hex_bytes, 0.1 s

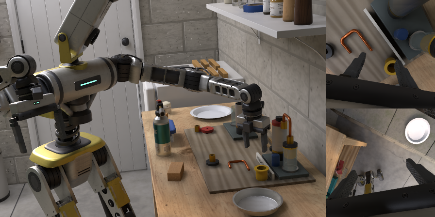R -357 426 1161, 16 97 -16, -72 0 -70, 110. L 288 656 1570, 8 99 9, 71 1 -71, 65. Base. Camera 772, -2 29 96, 100 8 0

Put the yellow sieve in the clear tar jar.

80080080080080080000077489E82C7E08858E1691800800800
